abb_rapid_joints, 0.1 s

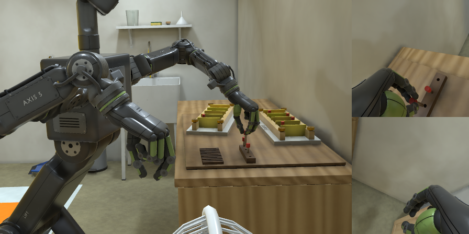R joints 142 104 -116 117 84 -80 10, 371 -456 186, 0 0 -100, 100 9 0, 14, tips 15 32 124, 24 61 126, 7 62 125, -10 40 66, -21 39 60. L joints 116 64 -122 120 66 -50 52, 474 239 99, 0 -1 -100, -97 25 0, 4, tips 16 -36 124, 24 -53 125, 6 -56 125, -9 -40 60, -21 -39 55. Torso joints 404. Base. Camera 624 -1144 445, -27 94 -21, 96 27 -3
T_ROB_R: MoveAbsJ [141.5,104.1,-116.2,116.9,84.2,-80.1,9.9], vmax, fine, tool0;
T_ROB_R: g_MoveTo 14.1;
T_ROB_R: Set_thumb [14.8,32.4,124.1];
T_ROB_R: Set_index [23.7,61.3,125.7];
T_ROB_R: Set_middle [6.6,61.7,125.3];
T_ROB_R: Set_ring [-9.5,39.9,66.0];
T_ROB_R: Set_little [-21.4,38.8,59.6];
T_ROB_L: MoveAbsJ [115.5,63.5,-122.4,120.0,65.9,-49.5,52.3], vmax, fine, tool0;
T_ROB_L: g_MoveTo 4.1;
T_ROB_L: Set_thumb [15.7,-35.8,123.6];
T_ROB_L: Set_index [24.0,-53.4,125.0];
T_ROB_L: Set_middle [5.9,-56.4,125.4];
T_ROB_L: Set_ring [-9.5,-39.8,60.3];
T_ROB_L: Set_little [-21.1,-39.4,54.9];
Set_torso [403.8];
Set_base [0.0,0.0,0.0];

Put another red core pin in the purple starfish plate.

T_ROB_R: Set_thumb [14.8,32.5,124.1];
T_ROB_R: Set_index [24.4,61.6,125.7];
T_ROB_R: Set_middle [6.6,62.1,125.4];
T_ROB_R: Set_ring [-9.6,39.9,65.5];
T_ROB_R: Set_little [-21.2,38.7,59.6];
T_ROB_L: MoveAbsJ [116.8,63.8,-121.6,120.0,68.1,-50.8,50.9], vmax, fine, tool0;
T_ROB_L: g_MoveTo 0.0;
T_ROB_L: Set_thumb [16.3,-46.1,120.3];
T_ROB_L: Set_index [22.6,-48.3,123.1];
T_ROB_L: Set_middle [6.0,-50.1,122.7];
T_ROB_L: Set_ring [-9.5,-40.4,57.7];
T_ROB_L: Set_little [-21.1,-40.5,53.0];
